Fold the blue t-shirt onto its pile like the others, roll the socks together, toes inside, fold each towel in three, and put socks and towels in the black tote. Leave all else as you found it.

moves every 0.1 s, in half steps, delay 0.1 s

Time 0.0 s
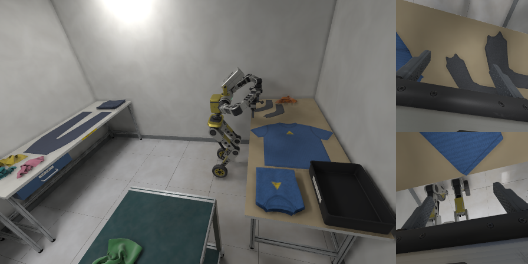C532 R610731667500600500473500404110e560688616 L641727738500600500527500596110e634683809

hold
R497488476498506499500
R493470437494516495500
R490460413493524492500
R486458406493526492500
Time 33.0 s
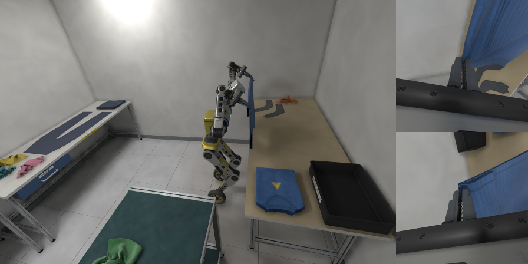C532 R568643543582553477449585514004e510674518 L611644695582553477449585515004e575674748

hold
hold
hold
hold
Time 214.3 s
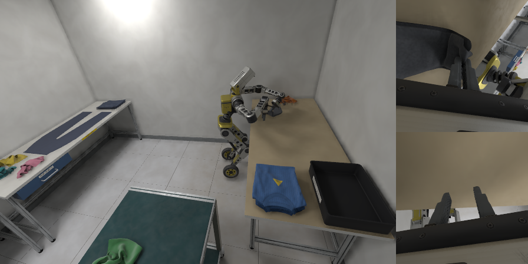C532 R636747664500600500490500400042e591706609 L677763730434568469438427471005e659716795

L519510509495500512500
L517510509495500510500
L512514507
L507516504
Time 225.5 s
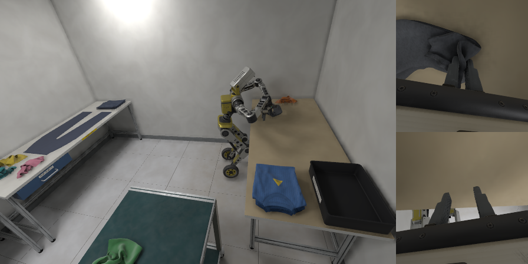C532 R636747664500600500490500400042e591706609 L679774731524597511413526459012e657694791

hold
L500500500500500500497
hold
hold
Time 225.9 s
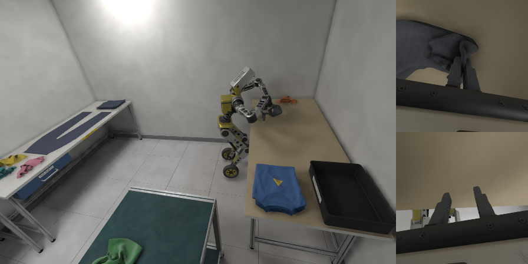C532 R636747664500600500490500400042e591706609 L679774731524597511413526459006e657694791

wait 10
L499492498496498507500
L496484495493496517500
L496482493490496522500
L495482489489494520500
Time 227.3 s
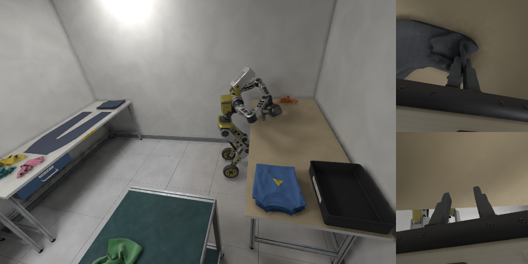C532 R636747664500600500490500400042e591706609 L679772730518598508412520457006e657695793

L489486478490490516500
L484492463493486512500
L482496455493484511500
L482498455492484509500
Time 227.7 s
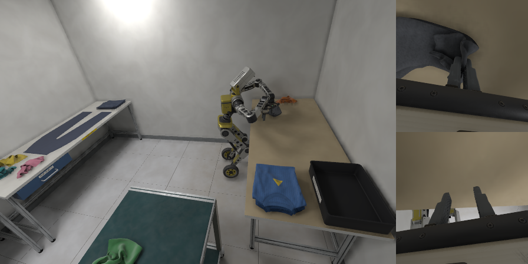C532 R636747664500600500490500400042e591706609 L677769726505600502414505450006e657697792

L485496457492484509500
L484496455493484511500
L482496455493484511500
L482496455492484509500
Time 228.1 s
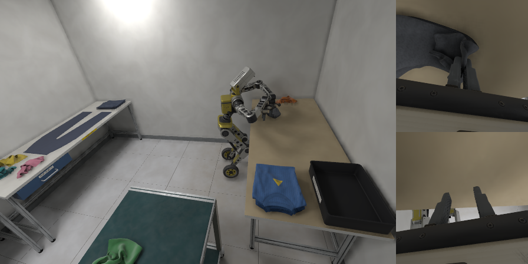C532 R636747664500600500490500400042e591706609 L673769716498600497420497440006e658699786

L485496457492484509500
L484498455492484509500
L484496455492484509500
L485496459492484509500
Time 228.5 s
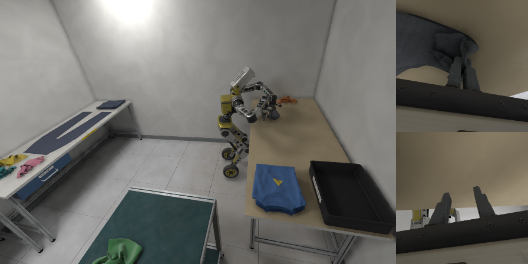C532 R636747664500600500490500400042e591706609 L670768706492599491429488431006e657701780

L490498474495490506500
hold
hold
hold
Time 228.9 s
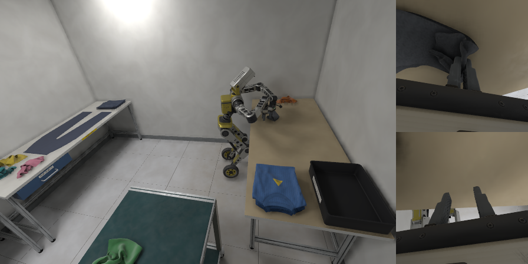C532 R636747664500600500490500400042e591706609 L668767700489599487434483427006e657703777

hold
L502498501490502509500
L505496503482506518500
L506494506479506521500
L506494505479508521500
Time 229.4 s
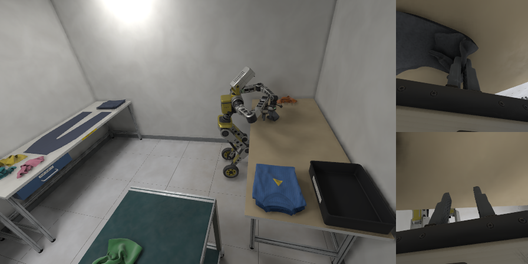C532 R636747664500600500490500400042e591706609 L668767701482597481434474429006e658705780

L506494505479508521500
L506494505479506521500
L506494505479506521500
L506496506479506521500
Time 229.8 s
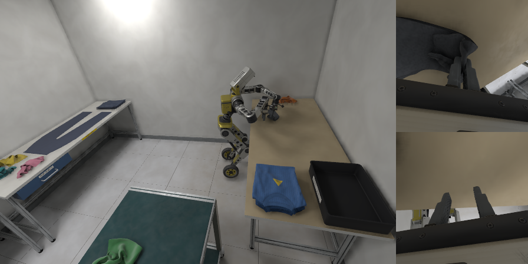C532 R636747664500600500490500400042e591706609 L669766702467589468436454438006e659712786

L509498510479504521500
L512500511481502520500
L514502512482500522500
L514504512480500523500
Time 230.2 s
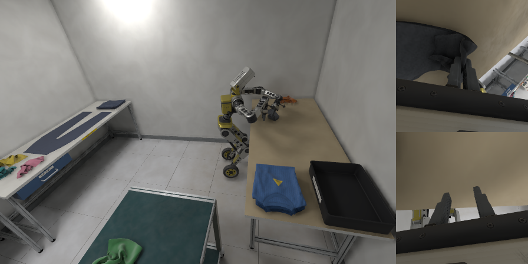C532 R636747664500600500490500400042e591706609 L671765704453577456443436449006e659720789

L515504514480500523508
L515504514481500520500
L512506511489500512500
L508512506
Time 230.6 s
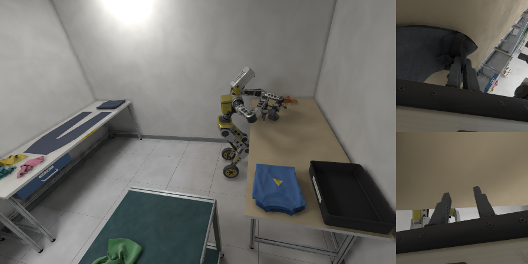C532 R636747664500600500490500400042e591706609 L674766707442561446455421459006e658727789

L506514505
L506516506
L506516506
L506514506
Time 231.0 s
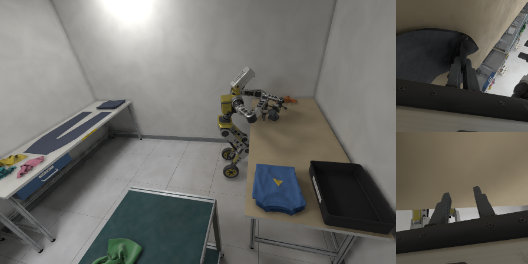C532 R636747664500600500490500400042e591706609 L676768708441559445456419461006e658729789

L503508503
L502504501
hold
L500500500
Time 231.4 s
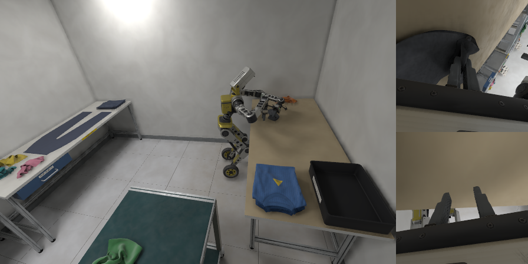C532 R636747664500600500490500400042e591706609 L677770709441559445456419460006e658730788

hold
hold
L508504506502500499500
L514506512
L509504510501500498500
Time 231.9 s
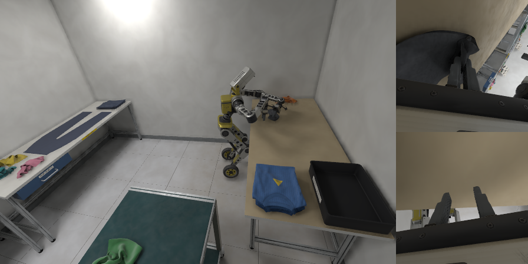C532 R636747664500600500490500400042e591706609 L678771709441559446456420460006e658730788

hold
hold
hold
L500500500500500500510
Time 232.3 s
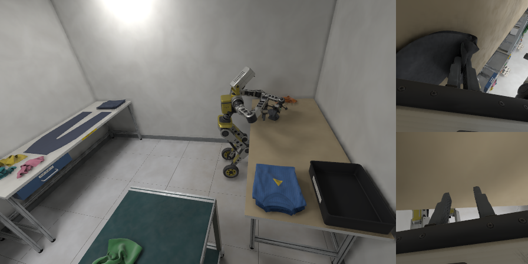C532 R636747664500600500490500400042e591706609 L679771711441561446455420460006e658729788

hold
hold
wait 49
L506498505502500499514
L511494509503500497500
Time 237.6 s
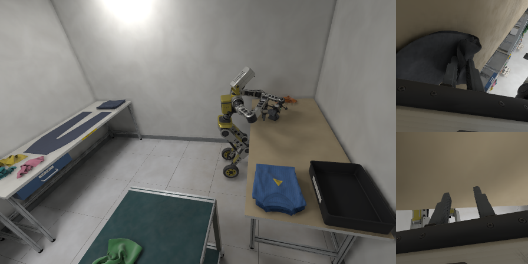C532 R636747664500600500490500400042e591706609 L679771711441561446455420460016e658729788

L514494510
L514494512503500497500
L514492510503500497500
L512492511505500494500
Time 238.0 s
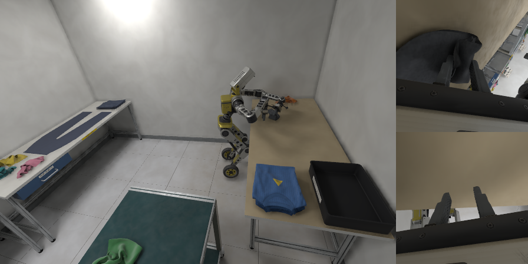C532 R636747664500600500490500400042e591706609 L681770713443563447454422458030e658728788

L509488508509500489500
L506480505516500483500
L503476503519500480500
L503476503519500480500
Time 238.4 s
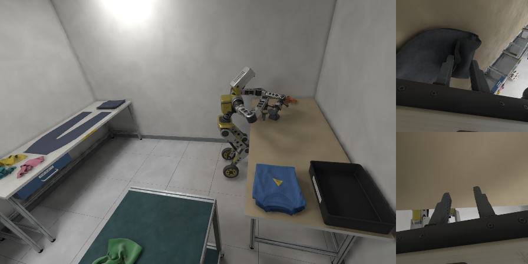C532 R636747664500600500490500400042e591706609 L683767714448570452448429453030e659723789

L503478503519500480500
L502478501519500480500
L497486497520500477500
L491494492521500475500
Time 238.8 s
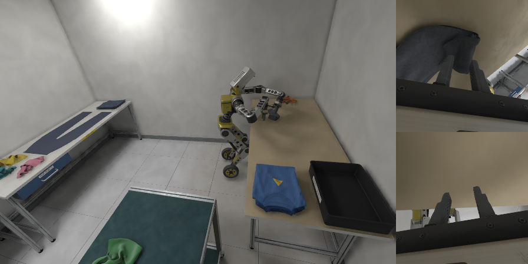C532 R636747664500600500490500400042e591706609 L684762715460584463438445444030e659715790

L486498490523500474500
L486498490523500474500e497456476
L488498487521500475500
L488496489521500475500
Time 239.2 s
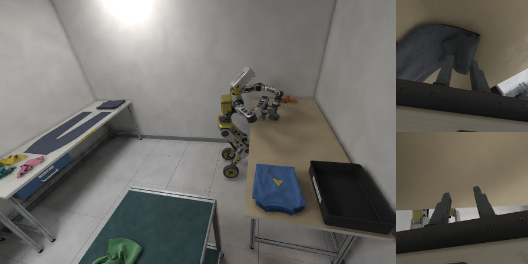C532 R636747664500600500490500400042e591706609 L681761713477595479430468436030e659706788

L486496490524500476500
L486496490524500476500
L488494487521500475500
L488494489521500475500
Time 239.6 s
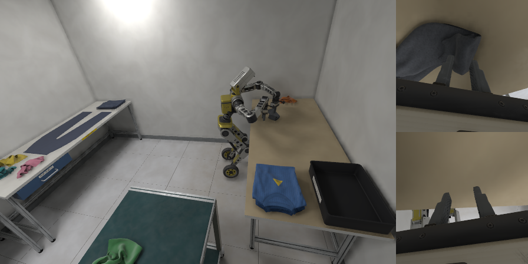C532 R636747664500600500490500400042e591706609 L679760711495600495426493433030e657698781

L488494489523500474500
L488494489522500476500
L492496494512500486500
hold
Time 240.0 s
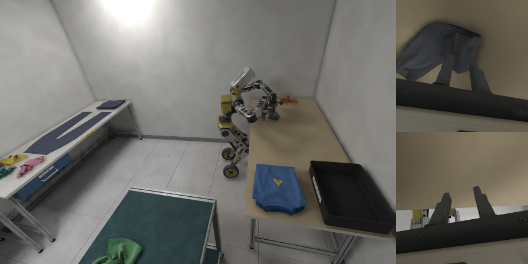C532 R636747664500600500490500400042e591706609 L676759708514598512427518434030e653692771

hold
L500500500500500500500
L500500500500500500532
L502506501499500502500
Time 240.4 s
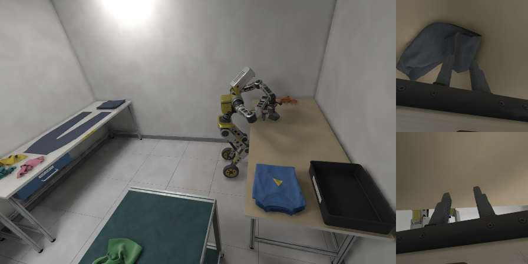C532 R636747664500600500490500400042e591706609 L676759708516598514428521434030e652692770

L503514503495500506500
L503518503494500508500
L502518501494500508500
L502520501
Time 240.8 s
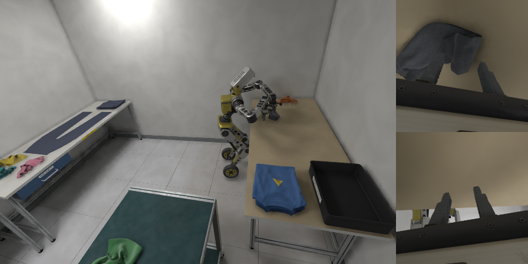C532 R636747664500600500490500400042e591706609 L676761709513599511427517434062e653694772

L502526501
L501530502
L500530500
L500530500
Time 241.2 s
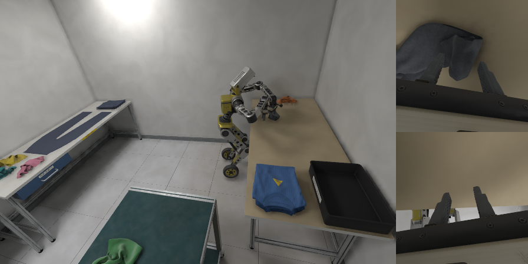C532 R636747664500600500490500400042e591706609 L677767709511599510427514433062e654697772

L502528499
L502528501
L501528502
L500518500
